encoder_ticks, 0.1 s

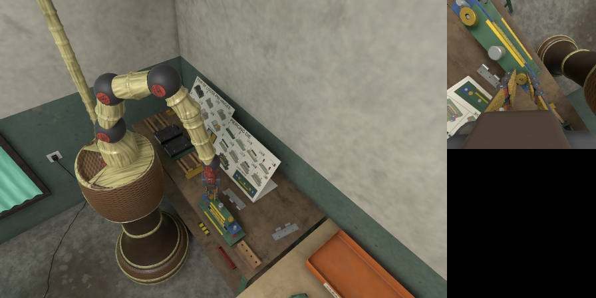R joints 37 18 43 103 1 16 74, 384 -269 970, 1 0 -100, -92 39 0, 26. Torso joints 415. Base. Camera 114 -937 2173, 29 58 -76, 91 -41 3
2474,2247,2535,3223,2062,2230,2894,26,415,0,0,2048

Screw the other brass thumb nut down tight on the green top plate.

2472,2251,2529,3224,2059,2236,3235,0,415,0,0,2048
